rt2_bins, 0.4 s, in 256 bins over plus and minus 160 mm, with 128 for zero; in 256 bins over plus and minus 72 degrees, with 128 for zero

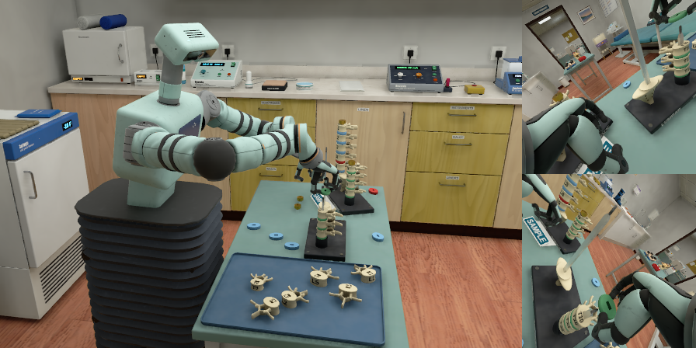R 557 -87 182, 1 0 -100, 83 56 1, 15, tips 14 20 91, 15 58 92, 5 37 53. L 482 149 114, 0 -26 -96, -100 0 0, 26, tips 13 -13 91, 14 -66 92, 5 -37 62. Base. Camera 665 -1331 724, -21 91 -36, 97 22 -1

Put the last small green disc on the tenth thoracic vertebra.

0 124 129 122 128 128 128 254 128 128 128 128 128 128 128 128 128 128 128 128 128 128 128 171 128 128 128 128 128 128 128 128 128 128 128 128
